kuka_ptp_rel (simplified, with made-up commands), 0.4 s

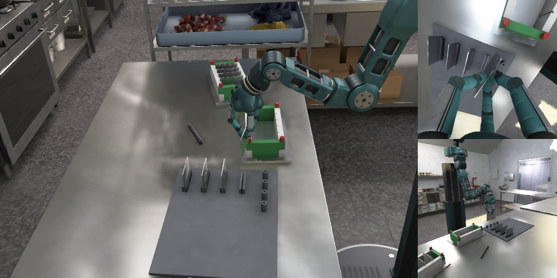R joints -6 13 107 -13 -79 -164, 513 17 183, 5 -1 -100, -97 22 -5, 0, tips 0 -10 152, 6 3 151, -6 3 152. Torso joints 830. Base. Camera 490 1200 953, 9 -83 -55, -100 -7 -6

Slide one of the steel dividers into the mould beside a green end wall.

PTP_REL {A1 6.24, A2 -0.31, A3 2.24, A4 -7.14, A5 -3.99, A6 7.66}
